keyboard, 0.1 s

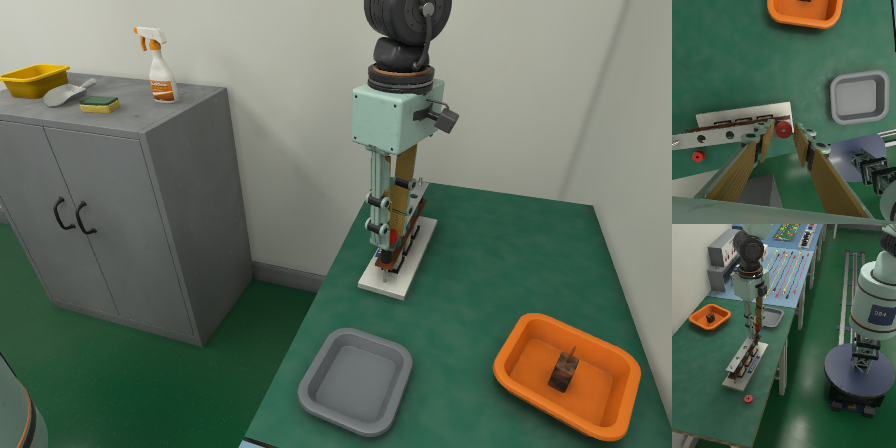R 89 407 593, 0 100 0, -64 0 -77, 40. Base. Camera 543, 0 56 83, 100 0 0

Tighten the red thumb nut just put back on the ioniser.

> q9
